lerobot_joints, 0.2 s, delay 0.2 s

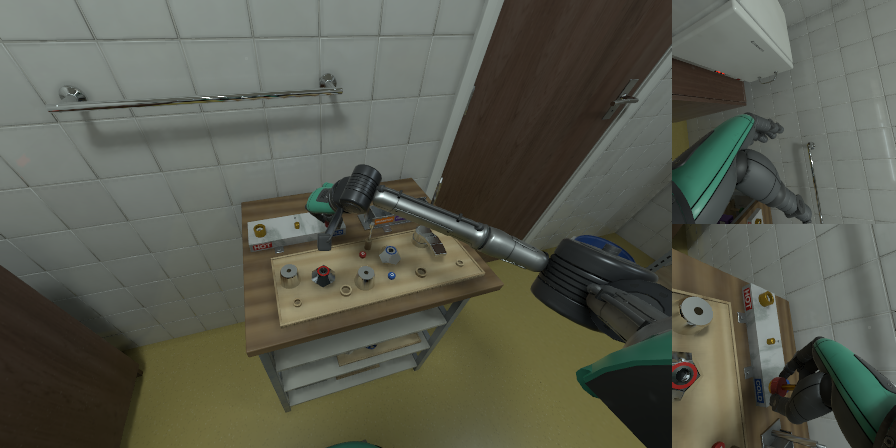R joints 53 43 -57 104 33 -64 5, 571 -147 116, 29 -32 -90, 74 67 0, 11, tips 15 29 124, 15 65 125, 7 45 63, -10 42 56, -22 42 51. L joints -15 16 95 141 97 -79 94, 246 471 440, 85 -50 17, -53 -75 41, 96, tips 15 12 123, 21 -106 124, 4 -106 125, -13 -107 122, -28 -104 102. Torso joints 271. Base. Head -16 38. Camera 125 -24 550, 69 -22 -69, -27 -96 3
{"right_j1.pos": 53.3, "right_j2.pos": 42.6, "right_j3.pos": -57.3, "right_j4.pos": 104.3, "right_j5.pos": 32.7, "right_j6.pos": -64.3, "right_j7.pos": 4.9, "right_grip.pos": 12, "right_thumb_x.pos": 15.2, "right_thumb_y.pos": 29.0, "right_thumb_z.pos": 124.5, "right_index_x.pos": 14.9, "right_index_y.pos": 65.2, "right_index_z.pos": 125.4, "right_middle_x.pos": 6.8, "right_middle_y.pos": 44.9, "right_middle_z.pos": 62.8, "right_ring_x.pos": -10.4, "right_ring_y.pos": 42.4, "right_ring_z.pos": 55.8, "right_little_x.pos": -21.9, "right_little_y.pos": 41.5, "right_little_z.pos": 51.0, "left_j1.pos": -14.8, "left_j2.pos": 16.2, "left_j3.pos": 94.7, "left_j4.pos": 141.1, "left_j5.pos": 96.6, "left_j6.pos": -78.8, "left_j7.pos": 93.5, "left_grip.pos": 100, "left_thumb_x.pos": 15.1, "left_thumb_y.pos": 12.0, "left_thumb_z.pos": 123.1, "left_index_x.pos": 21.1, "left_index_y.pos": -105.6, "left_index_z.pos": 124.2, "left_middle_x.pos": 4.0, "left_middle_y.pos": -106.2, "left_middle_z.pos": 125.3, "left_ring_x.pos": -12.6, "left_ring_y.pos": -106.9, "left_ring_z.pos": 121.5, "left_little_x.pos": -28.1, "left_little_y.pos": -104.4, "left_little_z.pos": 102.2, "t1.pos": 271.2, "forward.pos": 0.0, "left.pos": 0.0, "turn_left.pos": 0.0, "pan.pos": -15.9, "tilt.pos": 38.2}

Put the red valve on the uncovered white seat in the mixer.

{"right_j1.pos": 59.7, "right_j2.pos": 28.2, "right_j3.pos": -61.2, "right_j4.pos": 87.9, "right_j5.pos": 37.7, "right_j6.pos": -57.8, "right_j7.pos": -7.8, "right_grip.pos": 0, "right_thumb_x.pos": 16.8, "right_thumb_y.pos": 44.0, "right_thumb_z.pos": 120.4, "right_index_x.pos": 17.0, "right_index_y.pos": 50.7, "right_index_z.pos": 121.4, "right_middle_x.pos": 6.8, "right_middle_y.pos": 45.0, "right_middle_z.pos": 62.7, "right_ring_x.pos": -10.6, "right_ring_y.pos": 42.7, "right_ring_z.pos": 55.4, "right_little_x.pos": -21.5, "right_little_y.pos": 41.5, "right_little_z.pos": 51.1, "left_j1.pos": -14.8, "left_j2.pos": 16.3, "left_j3.pos": 94.7, "left_j4.pos": 141.0, "left_j5.pos": 96.7, "left_j6.pos": -78.8, "left_j7.pos": 93.5, "left_grip.pos": 100, "left_thumb_x.pos": 15.0, "left_thumb_y.pos": 12.0, "left_thumb_z.pos": 123.1, "left_index_x.pos": 21.1, "left_index_y.pos": -105.6, "left_index_z.pos": 124.2, "left_middle_x.pos": 4.0, "left_middle_y.pos": -106.2, "left_middle_z.pos": 125.3, "left_ring_x.pos": -12.6, "left_ring_y.pos": -106.9, "left_ring_z.pos": 121.5, "left_little_x.pos": -28.1, "left_little_y.pos": -104.4, "left_little_z.pos": 102.2, "t1.pos": 270.9, "forward.pos": 0.0, "left.pos": -0.1, "turn_left.pos": 0.0, "pan.pos": -15.8, "tilt.pos": 38.2}
